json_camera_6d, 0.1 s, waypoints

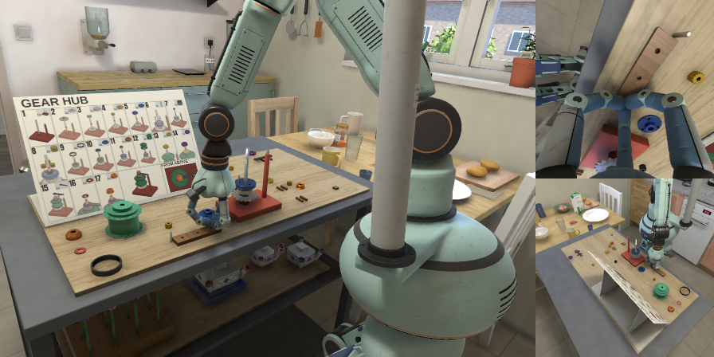R -129 110 848, -9 92 39, -63 -35 69, 0, tips 0 -8 131, 8 4 132, -6 3 132. Base. Camera 466, 8 -92 -39
{"arm": {"position": [-0.129, 0.110, 0.848], "rotation": [-0.771, 0.178, -0.612, -0.630, -0.355, 0.691], "gripper": 0.000, "thumb": [0.000, -0.008, 0.131], "index": [0.008, 0.004, 0.132], "middle": [-0.006, 0.003, 0.132]}, "base": [0.000, 0.000, 0.000]}

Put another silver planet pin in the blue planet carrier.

{"arm": {"position": [-0.129, 0.109, 0.848], "rotation": [-0.768, 0.190, -0.612, -0.635, -0.358, 0.685], "gripper": 0.000, "thumb": [0.000, 0.000, 0.126], "index": [-0.005, -0.002, 0.121], "middle": [0.006, -0.004, 0.122]}, "base": [0.000, 0.000, 0.000]}
